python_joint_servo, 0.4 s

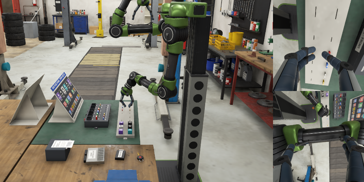R joints 0 78 130 0 111 0, 258 -224 1500, 0 0 -100, 100 0 0, 126, tips 0 -75 146, 12 74 147, -12 74 147. L joints -54 1 97 -31 -76 -124, 370 -90 851, -4 1 -100, 100 1 -4, 16, tips 0 17 146, 12 -16 146, -12 -16 146. Torso joints 701. Base. Camera 358 1816 1647, -3 -94 -33, -100 2 2
right.servo_j([0.007, 1.368, 2.271, 0.005, 1.946, -0.003])
right.gripper.move(0.126)
right.move_thumb(0.000, -0.075, 0.146)
right.move_index(0.012, 0.074, 0.147)
right.move_middle(-0.012, 0.074, 0.147)
left.servo_j([-0.942, 0.010, 1.698, -0.541, -1.328, -2.166])
left.gripper.move(0.016)
left.move_thumb(0.000, 0.017, 0.146)
left.move_index(0.012, -0.016, 0.146)
left.move_middle(-0.012, -0.016, 0.146)
torso.move(0.701)
base.move(0.000, 0.000, 0.000)

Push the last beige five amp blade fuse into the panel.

left.servo_j([-1.012, 0.019, 1.605, -0.569, -1.291, -2.064])
left.move_thumb(0.000, 0.017, 0.145)
left.move_middle(-0.012, -0.015, 0.146)
